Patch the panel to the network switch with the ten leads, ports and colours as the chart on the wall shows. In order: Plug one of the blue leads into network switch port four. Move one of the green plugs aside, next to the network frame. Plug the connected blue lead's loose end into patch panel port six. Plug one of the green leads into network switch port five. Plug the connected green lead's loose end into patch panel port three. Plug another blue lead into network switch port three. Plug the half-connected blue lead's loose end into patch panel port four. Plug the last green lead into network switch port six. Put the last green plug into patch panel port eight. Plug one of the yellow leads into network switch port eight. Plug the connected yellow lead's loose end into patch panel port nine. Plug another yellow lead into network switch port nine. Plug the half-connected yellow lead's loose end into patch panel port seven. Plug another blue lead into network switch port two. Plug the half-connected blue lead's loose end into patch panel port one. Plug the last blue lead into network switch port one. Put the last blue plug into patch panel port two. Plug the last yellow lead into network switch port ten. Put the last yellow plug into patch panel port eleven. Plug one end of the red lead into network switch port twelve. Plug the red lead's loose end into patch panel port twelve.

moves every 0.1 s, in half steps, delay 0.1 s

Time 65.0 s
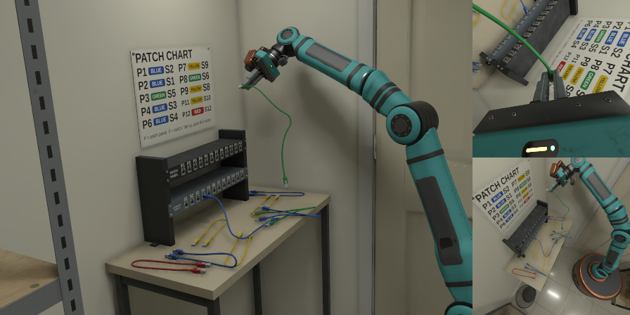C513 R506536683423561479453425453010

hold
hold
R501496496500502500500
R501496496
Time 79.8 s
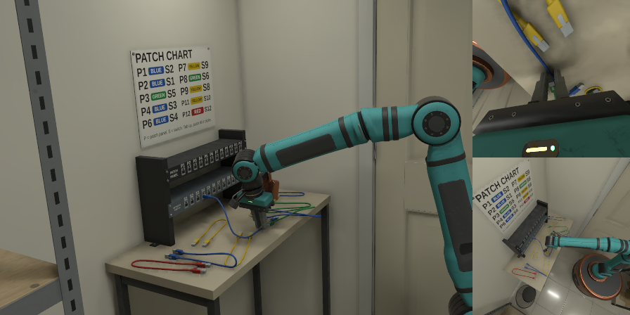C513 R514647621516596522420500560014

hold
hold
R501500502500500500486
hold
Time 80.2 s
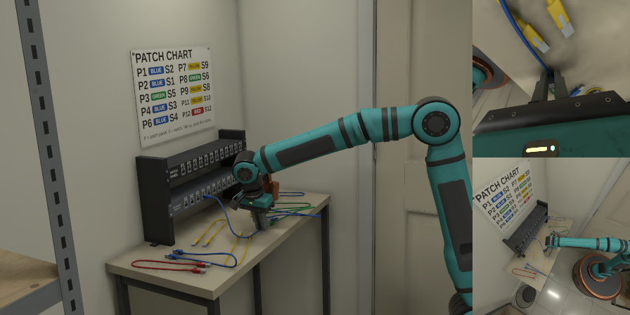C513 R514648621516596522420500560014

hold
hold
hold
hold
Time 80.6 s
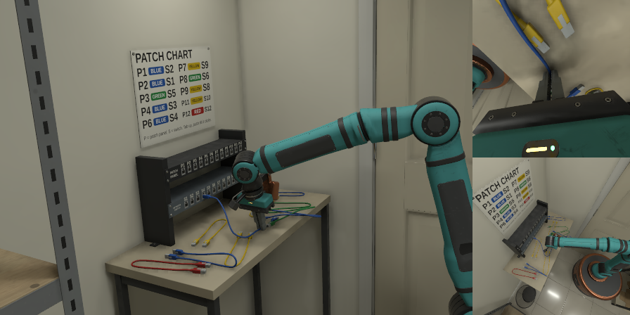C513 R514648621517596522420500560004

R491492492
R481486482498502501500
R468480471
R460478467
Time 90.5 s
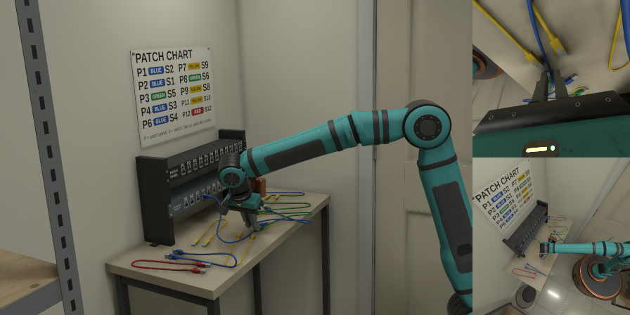C513 R507643616522591535416500554013

hold
R503500501
R503504501
R503510501
R503512501
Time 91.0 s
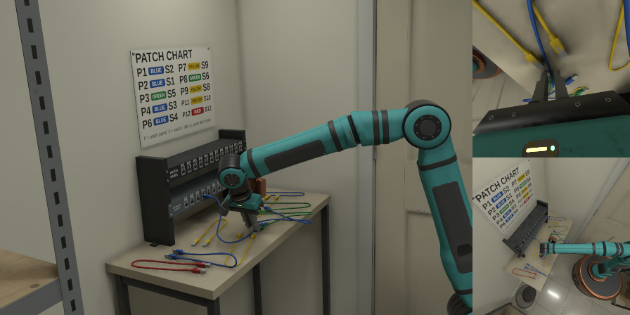C513 R507644616522591535416500554013

R502514499
R503512498
R503510498
hold
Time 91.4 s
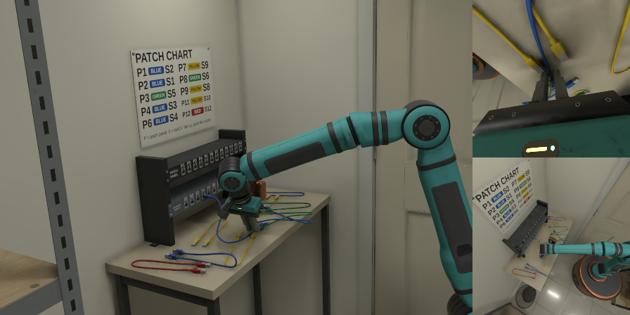C513 R507646615522591535416500554013

R503502501
hold
hold
hold
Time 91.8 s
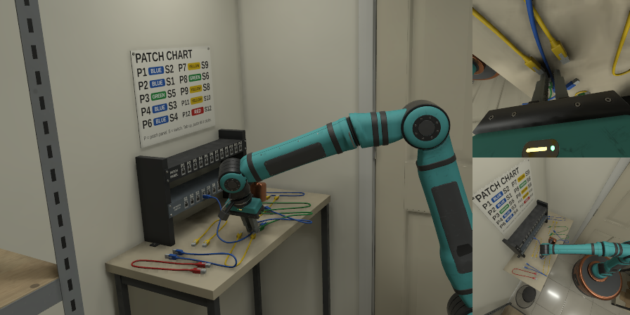C513 R507647615522591535416500554013

hold
R503498501502500499487
hold
hold
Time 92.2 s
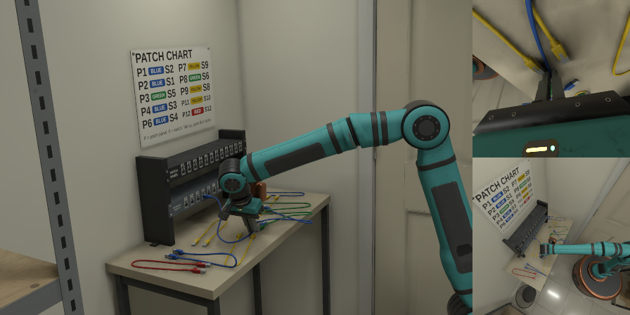C513 R507647615523590536416500554004

hold
hold
hold
R504478502503500498500
R504456502508500497500
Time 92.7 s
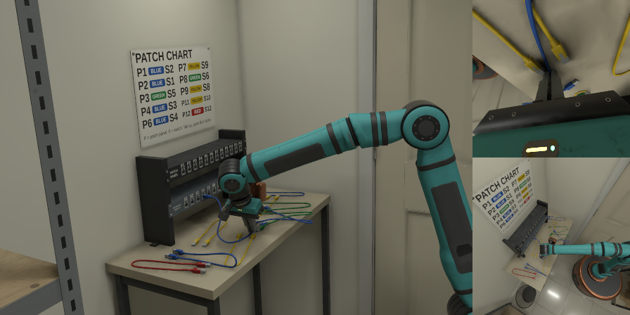C513 R507647615523590536416500554004

R507438503513500494500
R512432500514500491500
R530444488
R548462474503500498500
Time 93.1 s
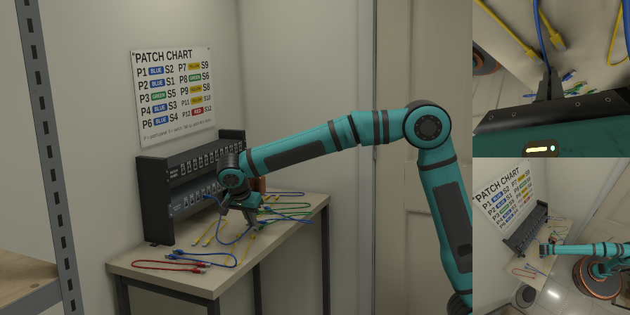C513 R508638616526587541416500554004

R560488464497500502500
R560510464492500505500
R545534474486500509500
R527550483483500511500
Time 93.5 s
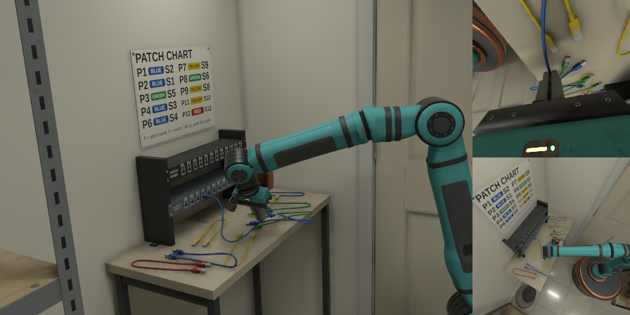C513 R516637611525588540415500553004

R514556491483500511500
R505554497485500510500
R503538498488500507500
hold
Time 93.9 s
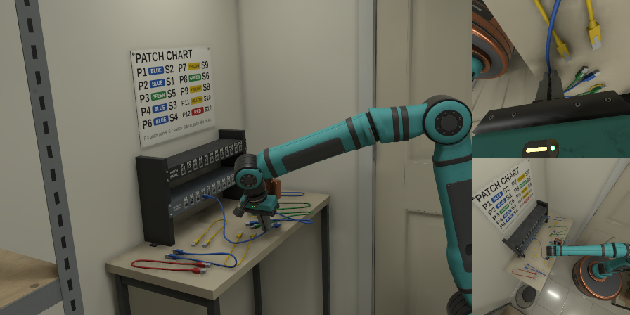C513 R518646609520592533415500553004

hold
hold
hold
R503500501500500500519
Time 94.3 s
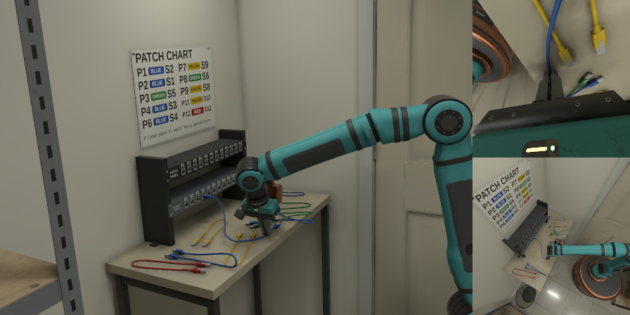C513 R518647609519593531415500553004

R503496501
R504476502
R506454506502500499500
R517438527514502491500
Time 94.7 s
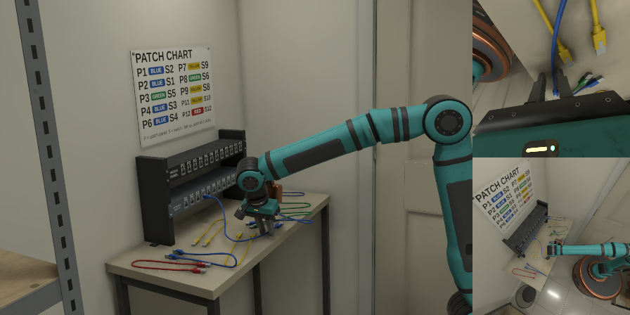C513 R518646609519593531415500553023

R528434548524504485500
R535444558530506481500
R534456557529506482500
R523470540522504486500
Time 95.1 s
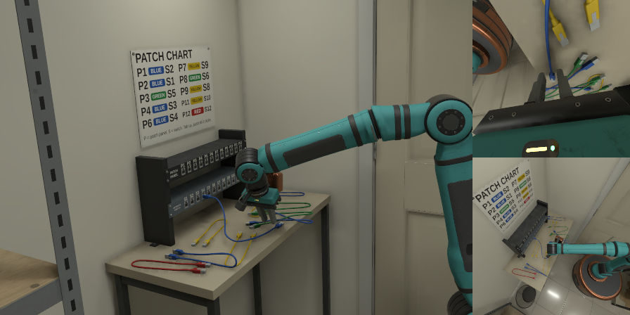C513 R522637616526588540417500555023

hold
hold
hold
hold
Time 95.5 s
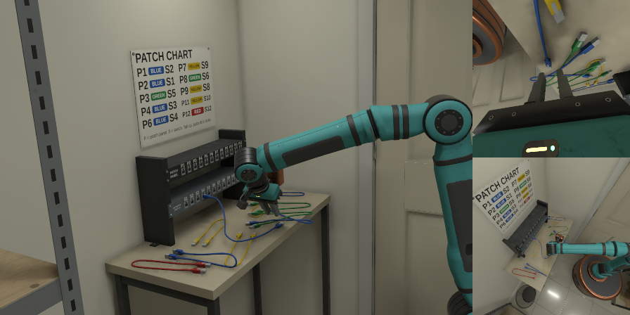C513 R524634620531583546417500556023

R512514507502494506500
R519532514504486509500
R527548518504480514500
R527554520504480514500
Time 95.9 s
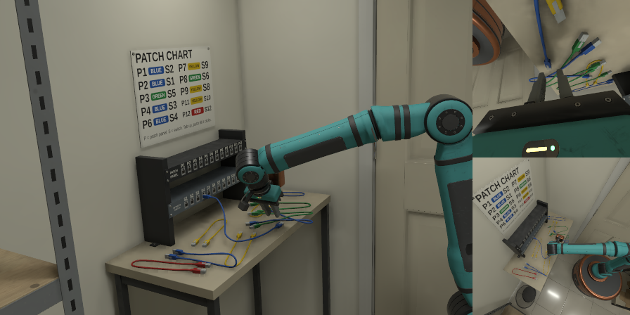C513 R525637621527583548415497553023

R520550518502484511500
R513542515
R507526510
R505514506
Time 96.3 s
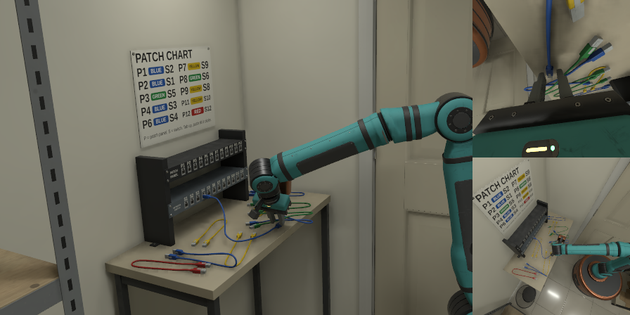C513 R528645624519584551411492546023

R504504503501500502500
hold
hold
R503498501500500500477
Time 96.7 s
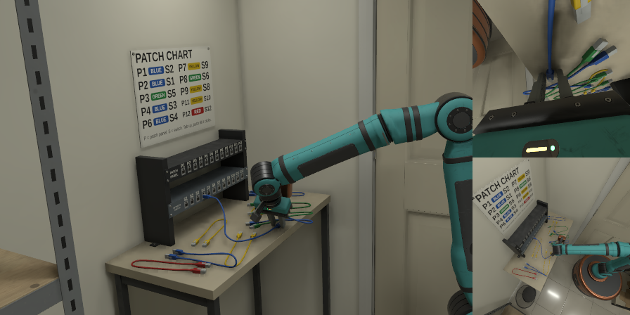C513 R528646624518584552411491546023

hold
hold
hold
hold
